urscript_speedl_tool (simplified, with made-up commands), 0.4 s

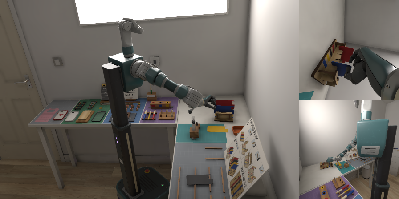R 395 1017 1744, 86 48 -14, 23 -14 96, 6, tips 18 32 106, 18 62 108, 7 43 72, -10 41 63, -22 40 56. Base. Camera 1115, -5 46 89, 99 11 0

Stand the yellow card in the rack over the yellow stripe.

speedl(in_tool([-0.001, -0.002, -0.052, 0.00, 0.00, 0.00]), a=5)
rq_move(240)
set_thumb([0.000, 0.000, 0.000])
set_index([0.000, 0.000, 0.000])
set_middle([0.000, 0.000, 0.000])
set_ring([0.000, 0.001, 0.005])
set_little([0.002, 0.000, 0.004])
set_base([0.000, 0.000, 0.000])
